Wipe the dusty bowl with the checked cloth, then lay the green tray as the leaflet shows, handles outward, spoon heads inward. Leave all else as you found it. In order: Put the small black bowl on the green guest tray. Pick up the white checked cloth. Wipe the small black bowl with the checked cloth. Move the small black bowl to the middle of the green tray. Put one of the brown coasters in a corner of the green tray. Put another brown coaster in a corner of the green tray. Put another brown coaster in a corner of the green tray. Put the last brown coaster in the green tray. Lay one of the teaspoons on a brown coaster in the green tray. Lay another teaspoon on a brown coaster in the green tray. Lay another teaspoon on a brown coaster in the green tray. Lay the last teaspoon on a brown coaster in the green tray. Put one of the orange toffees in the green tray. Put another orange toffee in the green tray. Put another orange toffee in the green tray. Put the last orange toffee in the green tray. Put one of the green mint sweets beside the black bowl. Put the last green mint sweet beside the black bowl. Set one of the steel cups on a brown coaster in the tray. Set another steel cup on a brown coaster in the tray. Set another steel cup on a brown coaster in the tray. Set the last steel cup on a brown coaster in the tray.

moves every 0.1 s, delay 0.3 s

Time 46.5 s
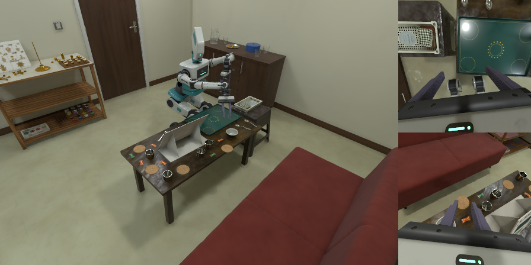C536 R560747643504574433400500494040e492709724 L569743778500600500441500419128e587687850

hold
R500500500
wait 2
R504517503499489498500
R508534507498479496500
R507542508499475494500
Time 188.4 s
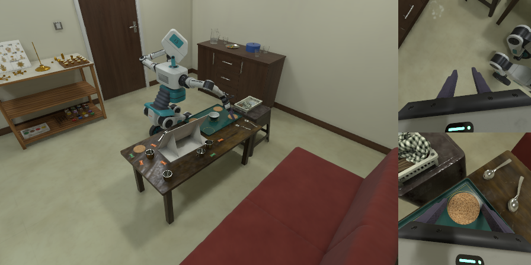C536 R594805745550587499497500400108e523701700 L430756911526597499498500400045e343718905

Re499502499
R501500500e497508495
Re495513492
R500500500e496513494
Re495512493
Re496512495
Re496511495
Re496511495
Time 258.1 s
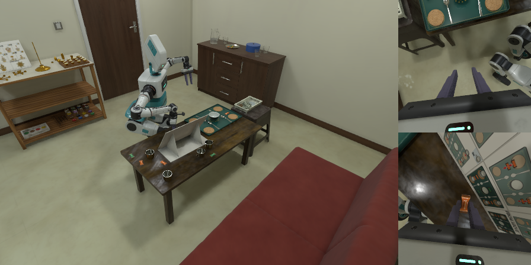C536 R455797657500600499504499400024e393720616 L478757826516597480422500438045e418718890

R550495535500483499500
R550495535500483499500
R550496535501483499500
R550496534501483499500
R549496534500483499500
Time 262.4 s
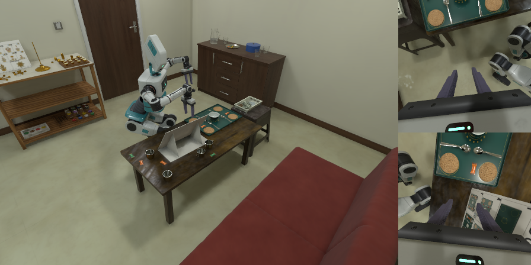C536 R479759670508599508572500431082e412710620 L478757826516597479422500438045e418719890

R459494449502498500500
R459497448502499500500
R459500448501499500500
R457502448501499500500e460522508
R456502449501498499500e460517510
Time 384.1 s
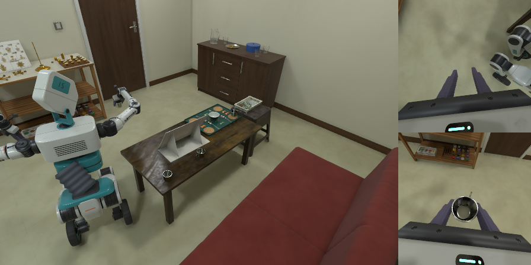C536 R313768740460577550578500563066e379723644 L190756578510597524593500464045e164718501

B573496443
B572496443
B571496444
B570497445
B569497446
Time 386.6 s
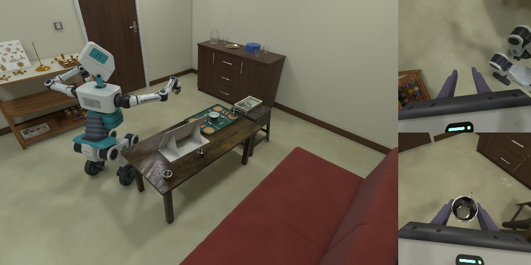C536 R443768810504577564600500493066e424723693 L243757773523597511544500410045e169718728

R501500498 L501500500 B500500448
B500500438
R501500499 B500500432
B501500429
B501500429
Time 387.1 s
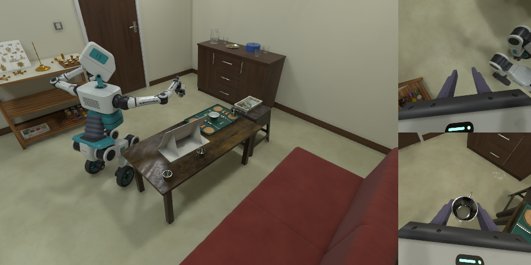C536 R466768781515577562597500476066e427723670 L263757780525597507528500404045e181718748

R500500500 B500500432
L500499500 B499500439
B500500447
B500500458
R500500501 B500500471
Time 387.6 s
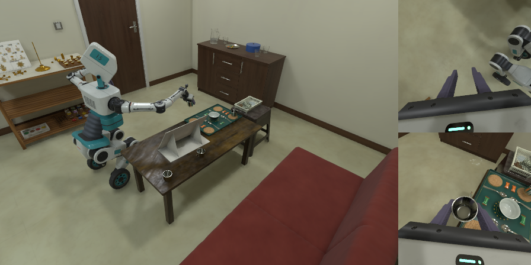C536 R488768737530577557589500454066e423723635 L291757784526597501504500400045e206718775

R499499502 L499500500 B500500486
R499500503 B503500497
B510500501
B520500500
L500501501 B530500500
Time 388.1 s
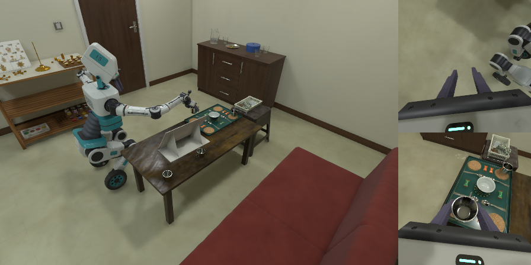C536 R495768714536577553583500444066e420723623 L304756784526597498492500400045e217718783

B538500500
B546500500
R500500500 B553500500
L500500500 B559500500
B563500499
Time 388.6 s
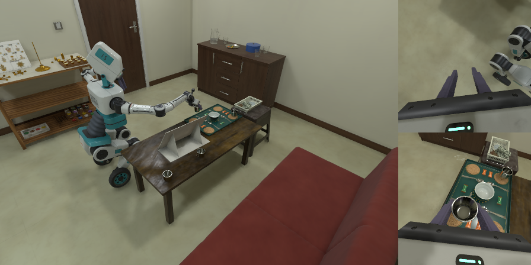C536 R508768726536577553583500444066e433723635 L317756796526596498493500400045e230718794

B565500499
B566500500
B566500500
B564500500
B561500500
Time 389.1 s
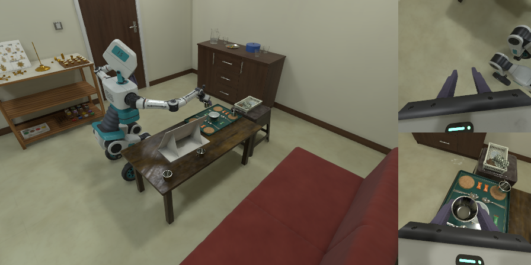C536 R535768749536577553583500444066e460723658 L344756819526597498493500400045e256718817

B557500500
B551500500
B544500500
B536500500
B527500500
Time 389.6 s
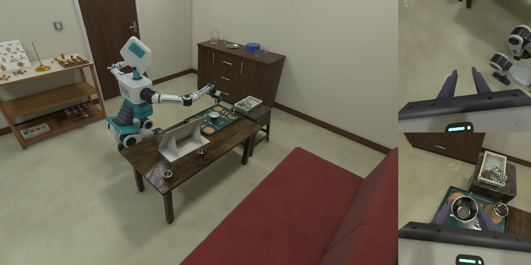C536 R560769770536577553583500444066e485723680 L369756840526597498492500400045e281718839

B517500500
B507500500
hold
hold
hold
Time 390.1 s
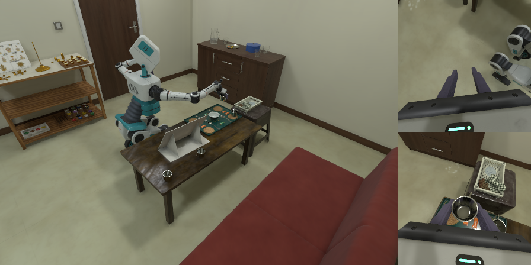C536 R570769779536577553583500444066e495723688 L379757849526597498492500400045e291718847

hold
R490516509500499500500
R481531518500498500500
R480534519500497500500
R482527516
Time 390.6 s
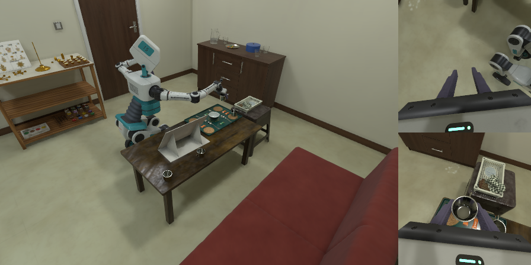C536 R569769779536576553583500444066e494724688 L379756849526597498492500400045e291718847

R487519511500498500500
R492512507
R497505503
hold
hold
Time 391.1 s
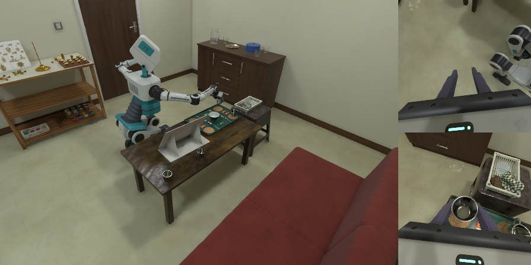C536 R560784788534577554585500447066e494730690 L379756849526597498493500400045e291718847

hold
hold
hold
R499500499
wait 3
R501518501
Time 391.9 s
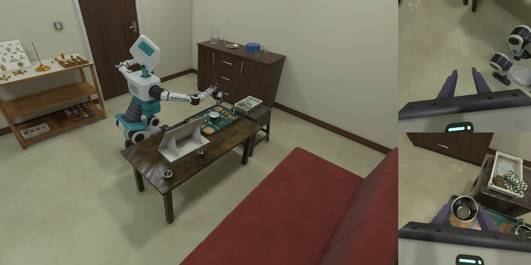C536 R559785788534577555585500447066e494730689 L379756849526597498493500400045e291718847

R503535502
R502536502e498512506
R501525501
R501513500
R500505500500500500514
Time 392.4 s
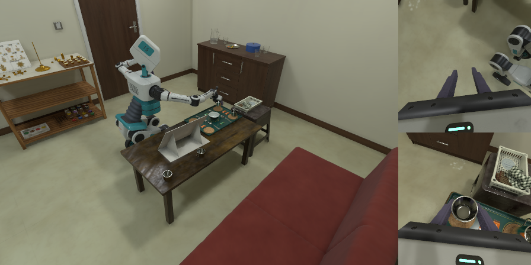C536 R560797789534577555585500447066e493734692 L379756849526597498493500400045e291718847

hold
hold
hold
hold
hold
hold
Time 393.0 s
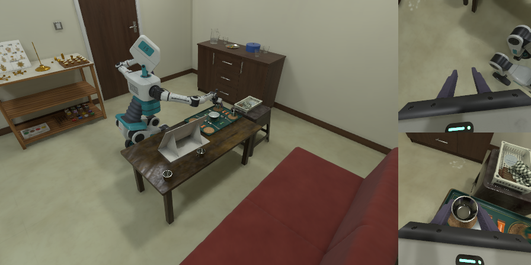C536 R560800789534577555585500447074e493736692 L379756849526597498493500400045e291718847

hold
R500481500
R500463500
R500455500
R500459500500500500512
R500469500
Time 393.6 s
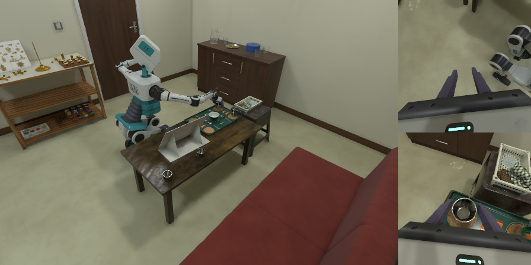C536 R560791789534576555585500447080e494732691 L379756849526597498493500400045e291718847

R500482500
R500492500
hold
hold
hold
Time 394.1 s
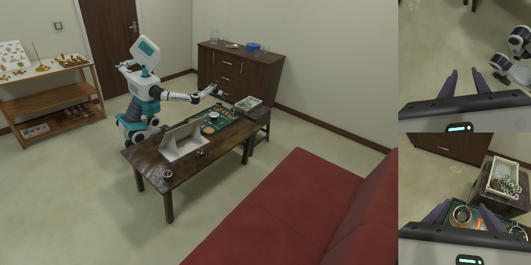C536 R560777789534576555585500447092e494727690 L379756849526597498493500400045e291718847

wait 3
B499500499
B499500490
B500500474
R501500499500501500500 L501500500 B501500456
R501500498 B500500444
L501500500 B500500440
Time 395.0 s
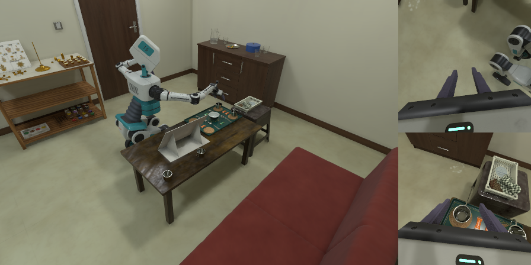C536 R561777784535576554584500446092e493727685 L381756848526596497490500400045e295718850

B500500442
B500500450
B500500464
R500500501 L499500500 B500500482
R500500502e501497502 B498500498
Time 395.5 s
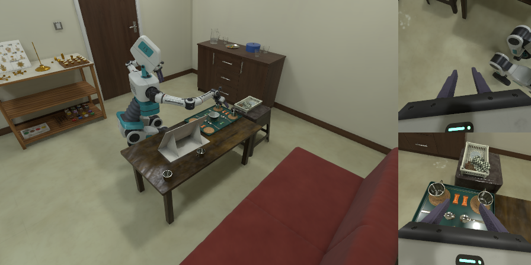C536 R568777739547576544569500427092e480727660 L408756842524597492468500405045e323718863

R500500502e501497502 L499500500 B494500507
R500499501500500500500e501497501 B489500512
B483500515
B477500520
B472499524
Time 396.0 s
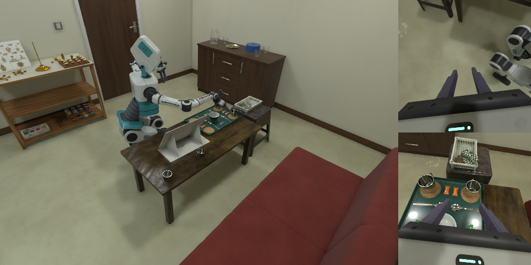C536 R566777736547577544568500427092e477726658 L407757841524597491467500406045e322718862

R500500501 L499500500 B467499529
L499500500 B463499533
B458499538
B454498542
R499499500 B450497545
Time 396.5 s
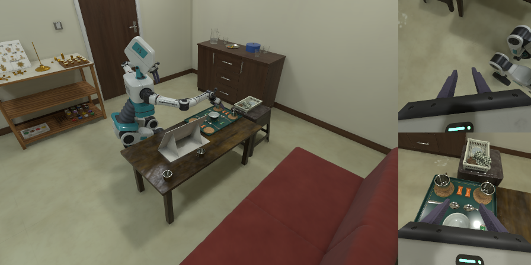C536 R550777748543577548575500434092e469726662 L381756837525597494476500403045e294719849

B446497548
B442498552
R500500501 L499500500 B439497555
R500500501 B437497557
B435496559
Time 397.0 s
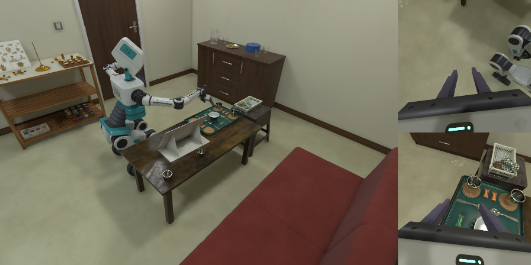C536 R523777764534577554584500446092e455726667 L342756825526597498492500400045e249719820

B432496562
R500500500500499500500 B430496563
B429496564
B428496565
B428495565
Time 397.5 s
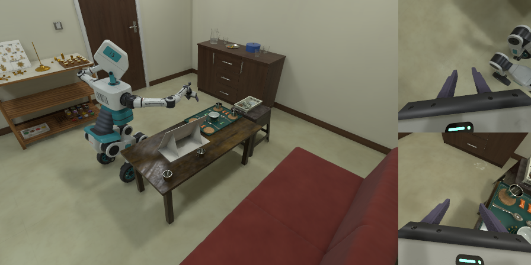C536 R476777782519577561595500470092e436726670 L285757794526596504517500402045e200719771

B428495565
R500500500 B428496565
B428496565
B429496564
B431496562
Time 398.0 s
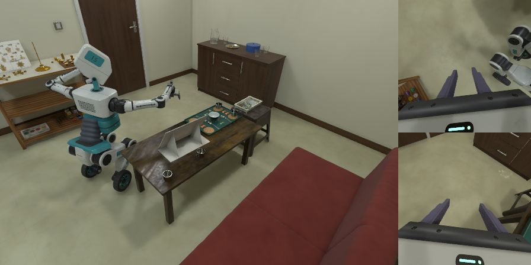C536 R431777786505577564600500493092e416726668 L242756755524596510539500408045e162719706

B434496560
B436496558
B438497556
B441498553
B444498550
